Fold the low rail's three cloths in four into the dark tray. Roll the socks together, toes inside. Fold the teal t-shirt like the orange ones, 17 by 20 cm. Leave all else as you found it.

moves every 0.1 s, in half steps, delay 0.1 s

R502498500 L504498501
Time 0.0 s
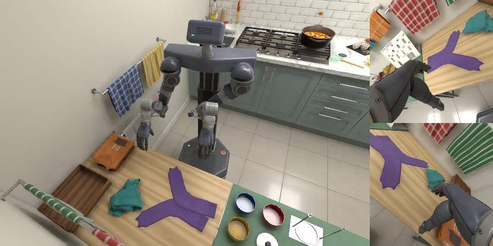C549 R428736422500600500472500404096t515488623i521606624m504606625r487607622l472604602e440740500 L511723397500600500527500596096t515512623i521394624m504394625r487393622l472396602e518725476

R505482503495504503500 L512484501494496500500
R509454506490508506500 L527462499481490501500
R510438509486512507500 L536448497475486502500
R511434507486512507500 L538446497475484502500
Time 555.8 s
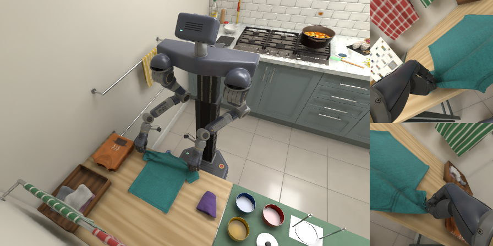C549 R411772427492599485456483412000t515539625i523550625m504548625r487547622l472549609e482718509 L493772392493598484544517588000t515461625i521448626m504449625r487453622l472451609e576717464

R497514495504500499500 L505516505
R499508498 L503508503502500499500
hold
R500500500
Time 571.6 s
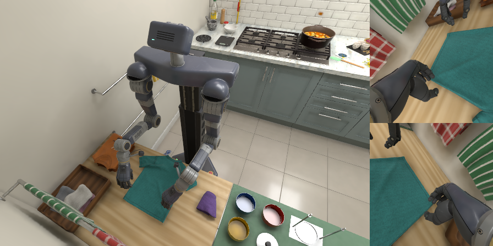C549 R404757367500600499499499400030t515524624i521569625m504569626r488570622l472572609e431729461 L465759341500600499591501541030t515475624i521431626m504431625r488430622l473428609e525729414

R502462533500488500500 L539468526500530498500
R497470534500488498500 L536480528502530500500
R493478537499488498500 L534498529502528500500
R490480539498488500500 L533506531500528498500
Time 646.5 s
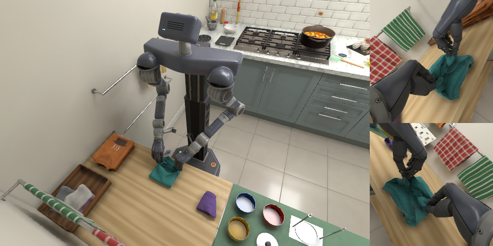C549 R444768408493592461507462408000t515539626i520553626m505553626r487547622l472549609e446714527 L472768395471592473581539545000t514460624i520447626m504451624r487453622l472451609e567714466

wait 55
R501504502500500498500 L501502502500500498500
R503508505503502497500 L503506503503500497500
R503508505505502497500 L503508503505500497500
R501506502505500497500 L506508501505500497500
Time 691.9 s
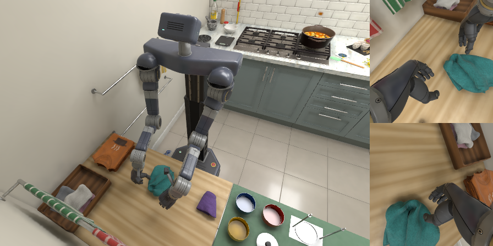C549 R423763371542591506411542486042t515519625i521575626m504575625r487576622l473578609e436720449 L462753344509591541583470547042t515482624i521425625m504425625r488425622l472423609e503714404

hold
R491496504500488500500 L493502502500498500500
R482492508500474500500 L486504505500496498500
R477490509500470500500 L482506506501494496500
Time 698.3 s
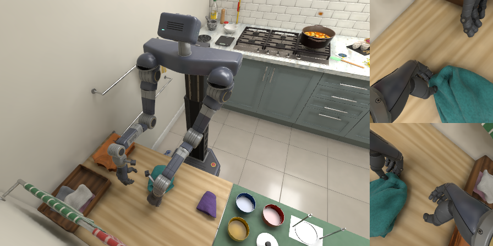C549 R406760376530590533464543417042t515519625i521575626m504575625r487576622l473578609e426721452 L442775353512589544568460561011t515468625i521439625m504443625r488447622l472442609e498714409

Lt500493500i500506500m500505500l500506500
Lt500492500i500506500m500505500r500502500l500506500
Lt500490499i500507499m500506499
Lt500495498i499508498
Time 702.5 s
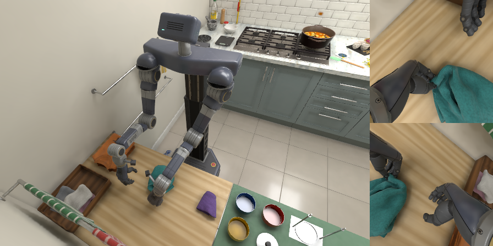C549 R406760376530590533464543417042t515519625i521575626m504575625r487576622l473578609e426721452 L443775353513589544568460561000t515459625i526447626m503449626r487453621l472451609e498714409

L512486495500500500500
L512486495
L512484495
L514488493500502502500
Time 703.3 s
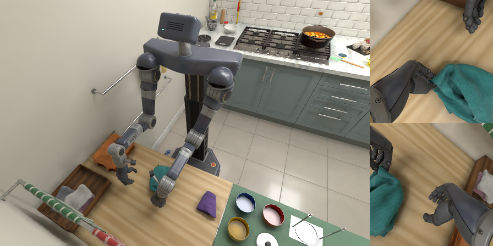C549 R406760376530590533464542417042t515519625i521575626m504575625r487576622l473578609e426721452 L449770350513589544571461558000t515459625i526447626m503449626r487453621l472451609e500715408

L518492492501506504500
L518492492499506504500
L519492490499504504500
L519492490501504504500
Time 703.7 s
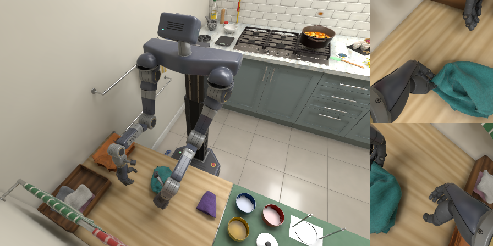C549 R406760376530590533464543417042t515519625i521575626m504575625r487576622l473578609e426721452 L453769347511590543575464556000t515459625i526447626m503449626r487453621l472451609e501715407

L519492490501506504500
L518494492501506502500
L518494492500504502500
L511494497500502502500
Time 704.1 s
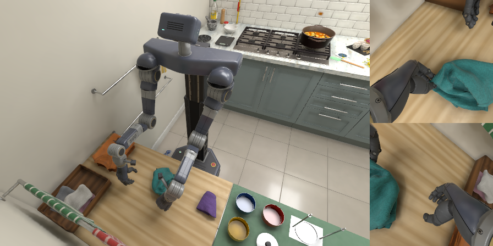C549 R406760375530590533464543417042t515519625i521575626m504575625r487576622l473578609e426721452 L457768345511589543578465552000t515459625i526447626m503449626r487453621l472451609e503715406

hold
hold
hold
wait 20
R512498495499498498500 L502500500501502502500
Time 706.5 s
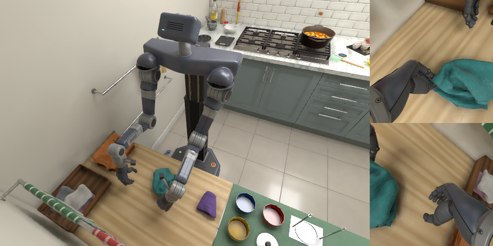C549 R406760376530590533464543417042t515519625i521575626m504575625r487576622l473578609e426721452 L457767345510590543578466552000t515459625i526447626m503449626r487453621l472451609e503715405

R521498489496498493500 L502500500505502505500
R526498486494500492500 L502498500507500506500
R526498486494500492500 L502498500507500506500
R526498486494498492500 L502498500507502506500
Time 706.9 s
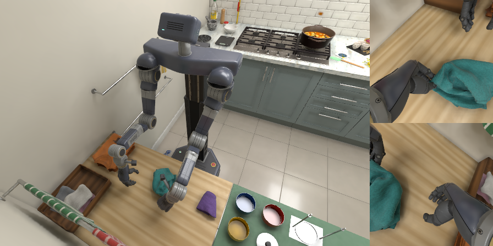C549 R410760373533589531466542416042t515519625i521575626m504575625r487576622l473578609e426720451 L457767345508588546580466550000t515459625i526447626m503449626r487453621l472451609e503714404

R526500486496498493500 L502500500507502506500
R526500486496500493500 L502498500507500506500
R524498486494500492500 L502498500507500504500
R526498486494500492500 L502500500505502503500
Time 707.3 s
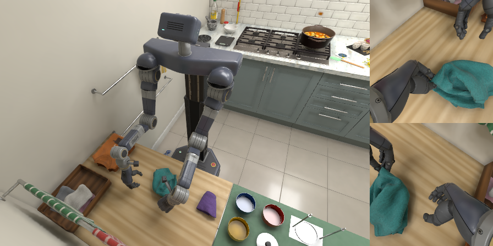C549 R416760369538588528470540414042t515519625i521575626m504575625r487576622l473578609e428720450 L457767344504586551581467548000t515459625i526447626m503449626r487453621l472451609e503713402

R526500486493498494500 L502500500505502505500
R523502489495498495500
R521504491497500495500
R519504490
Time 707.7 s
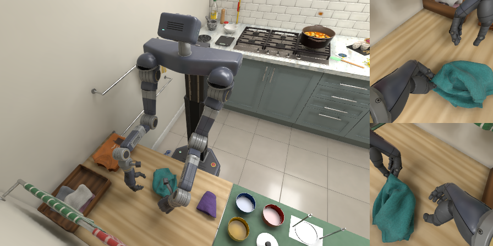C549 R421760366543587525473538412042t515519625i521575626m504575625r487576622l473578609e429720450 L458767344502584554583468546000t515459625i526447626m503449626r487453621l472451609e503712400

R519504490499500498500
R521506491497500497500
R520506493497500495500
R520506493
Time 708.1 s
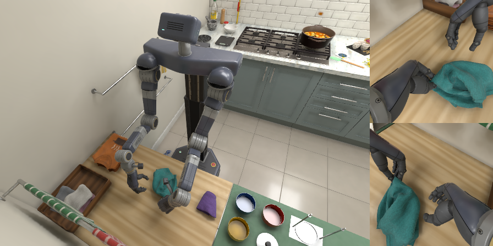C549 R426761363545586523473537411042t515519625i521575626m504575625r487576622l473578609e430720449 L458767344503584554583468546000t515459625i526447626m503449626r487453621l472451609e503712400

R519504490497500497500
R518506492497500497500
R518506494499500498500
R514508495499500498500
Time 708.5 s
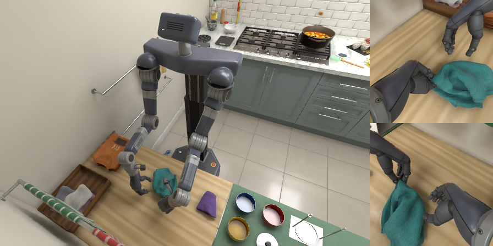C549 R430763361547585522475537411042t515519625i521575626m504575625r487576622l473578609e431720449 L458767344503584554583468546000t515459625i526447626m503449626r487453621l472451609e503712400

R507512498
R504514501
R504512501
R506512501
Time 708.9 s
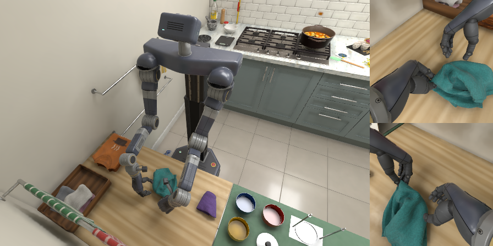C549 R432766360548585521475537410042t515519625i521575626m504575625r487576622l473578609e431720449 L458767344503584554583468546000t515459625i526447626m503449626r487453621l472451609e503712400

R504514501
R504514501
R504512501
R504512501
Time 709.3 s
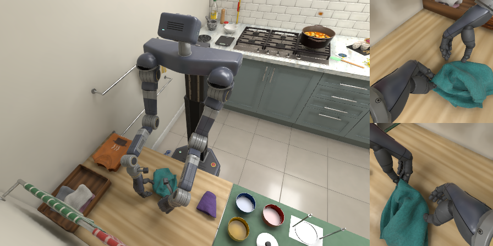C549 R433769360548585522475537410042t515519625i521575626m504575625r487576622l473578609e431720449 L458767344503584554583468546000t515459625i526447626m503449626r487453621l472451609e503712400

R504514501
R504514501
R504512501
hold
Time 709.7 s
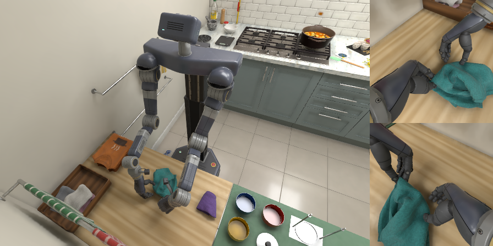C549 R434772360548585522475537410042t515519625i521575626m504575625r487576622l473578609e432720449 L458767344503584554583468546000t515459625i526447626m503449626r487453621l472451609e503712400

R501500502
hold
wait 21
R503500505
R506500508
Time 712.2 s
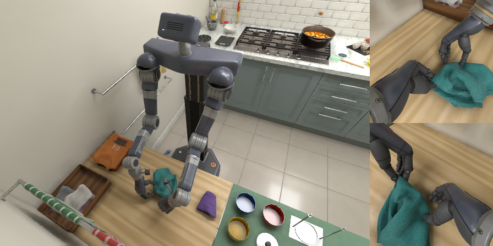C549 R434773360548585521475537410042t515519625i521575626m504575625r487576622l473578609e432720449 L458767344503584554583468546000t515459625i526447626m503449626r487453621l472451609e503712400

R506500508
R506500510
R506502510
R506502508
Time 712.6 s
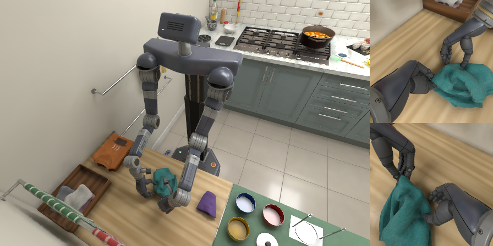C549 R435774361548585521475537410042t515519625i521575626m504575625r487576622l473578609e432721451 L458767344503584554583468546000t515459625i526447626m503449626r487453621l472451609e503712400

R506500508
R506500508
R504500507
hold
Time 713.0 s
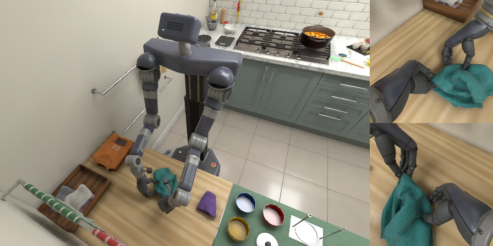C549 R436774363548585521475537410042t515519625i521575626m504575625r487575622l473578609e433722452 L458767344503584554583468546000t515459625i526447626m503449626r487453621l472451609e503712400

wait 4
Rt500506500i500494500m500495500r500495500l500495500
hold
Rt500505500i500494500m500495500r500495500l500495500
Rt500505500i500494500m500495500r500495500l500495500
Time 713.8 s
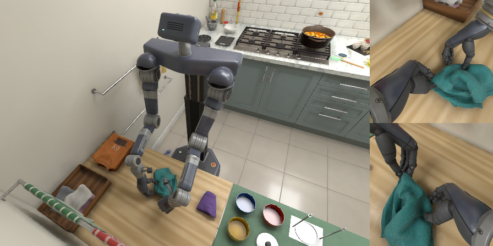C549 R436774363548585522475537410033t515523625i521571626m504572625r487572622l473574609e433722453 L458767344503584554583468546000t515459625i526447626m503449626r487453621l472451609e503712400

Rt500505500i500494500m500495500r500495500l500495500
Rt500505500i500494500m500495500r500495500l500495500
Rt500505500i500494500m500495500r500495500l500495500
Rt500505500i500494500m500495500r500495500l500495500
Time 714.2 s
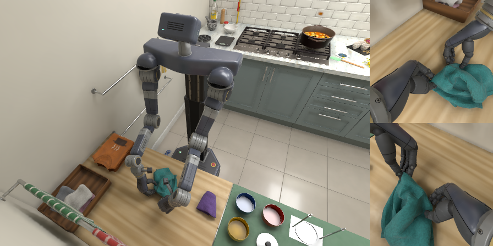C549 R436774363548585522475537410021t515529625i521564626m504566625r487566622l472568609e433722453 L458767344503584554583468546000t515459625i526447626m503449626r487453621l472451609e503712400

Rt500505500i500493500m500495500r500495500l500495500
Rt500506500i500493500m500495500r500495500l500495500
Rt500506500i500493500m500495500r500495500l500495500
Rt500506500i500493499m500495500r500495500l500495500
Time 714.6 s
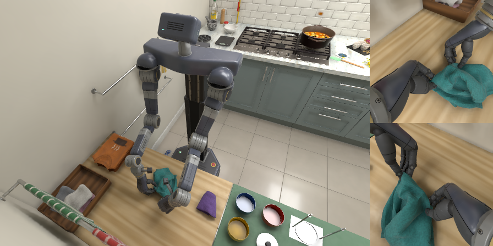C549 R436774363548585521475537410008t515535625i521556626m504559625r487559622l472562609e433722453 L458767344503584554583468546000t515459625i526447626m503449626r487453621l472451609e503712400

Rt500506499i500492498m500495500r500495500l500495500
Rt500508499m500495500r500494500l500495500
Rt500506499i499496499m500494500r500494500l500495500
Rt500505499m500494499r500494500l500495500
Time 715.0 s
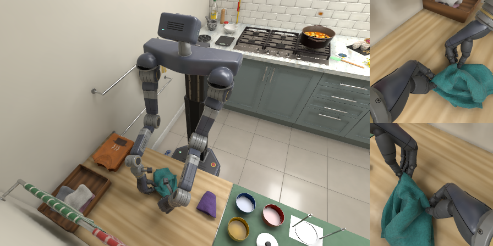C549 R436774363548585521475537410001t515537626i522552626m504554626r487553622l472555609e433722452 L458767344503584554583468546000t515459625i526447626m503449626r487453621l472451609e503712400

Rt500507498i499495499m500498499l501495500
Rt501519493i499489496m500496497
Rt502529488i498484493m500494496
Rt503534484i498480491m501491495
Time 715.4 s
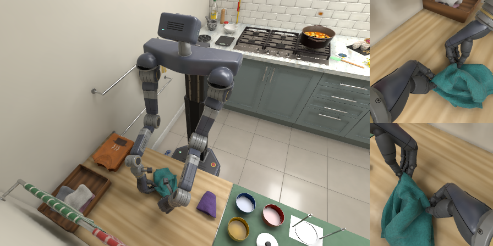C549 R436774363548585521475537410000t515538626i521552626m504552626r487547622l473549609e433722452 L458767344503584554583468546000t515459625i526447626m503449626r487453621l472451609e503712400

hold
R501500502t505533485
hold
hold
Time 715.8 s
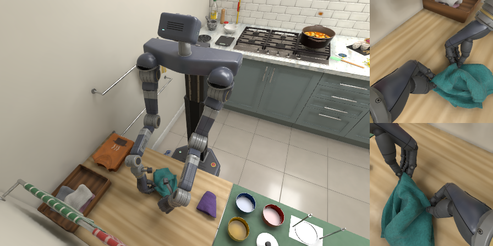C549 R436774363548585521475537410000t515539625i520552626m505552626r487547622l473549609e433722453 L458767344503584554583468546000t515459625i526447626m503449626r487453621l472451609e503712400

hold
R501500502
hold
hold
hold
R501500504
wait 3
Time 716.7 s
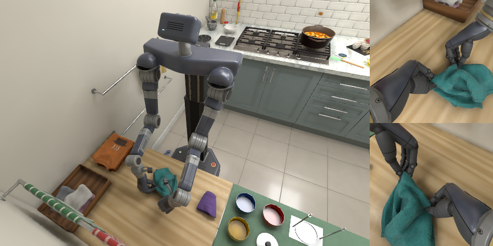C549 R436775363548585521475537410000t515539625i520552626m505552626r487547622l473549609e433722453 L458767344503584554583468546000t515459625i526447626m503449626r487453621l472451609e503712400

hold
R501500502
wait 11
R498492501 L501496502
R494486499
R493484496 L500496502502498500500
R493486496 L500494502
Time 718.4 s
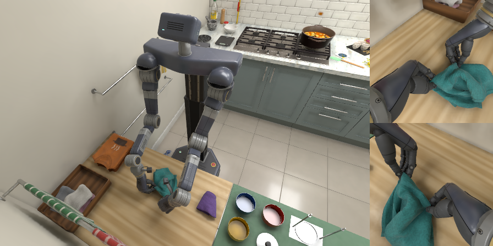C549 R436773363548585522475537410000t515539625i520552626m505552626r487547622l473549609e433722453 L458767344502584554583468546000t515459625i526447626m503449626r487453621l472451609e503712400

R492486498 L501494502
R492484498500502500500 L501496504
R492484498 L501496504
R492484498500500502500 L500494502
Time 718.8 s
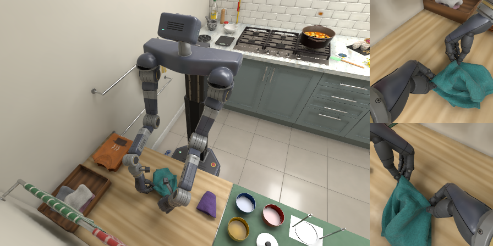C549 R434770362548585521474537411000t515539625i520552626m505552626r487547622l473549609e432721451 L457766345502584554582468547000t515459625i526447626m503449626r487453621l472451609e503712400

R495482497497498503500 L500488502498498500500e491498504
R497478495495494503500 L501482502494498500500
R497476497493494502500 L503480505493498502500
R497474497493494504500 L503480505493496502500
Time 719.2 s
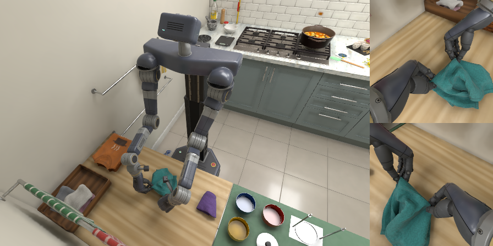C549 R432766361546587520476534409000t515539625i520552626m505552626r487547622l473549609e432721450 L457764344501585552582470548000t515459625i526447626m503449626r487453621l472451609e502712402

R497476497493494504500 L501480502493496502500
R497476495493494502500 L501480502493498502500
R497476495493494502500 L501482504493498502500
R497476497493494504500 L501482504495496503500
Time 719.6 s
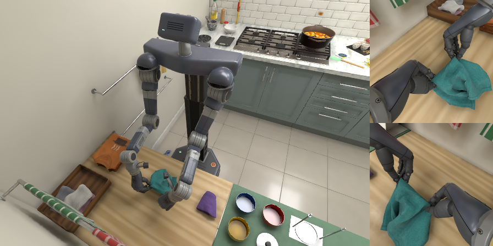C549 R432761359543589517479528406000t515539625i520552626m505552626r487547622l473549609e431721450 L458760345498588547581474552000t515459625i526447626m503449626r487453621l472451609e503714405

R497476497493494504500 L501480502495496503500
R497478497495496503500 L501482502493498502500
R498486500498498501500 L501488502
hold
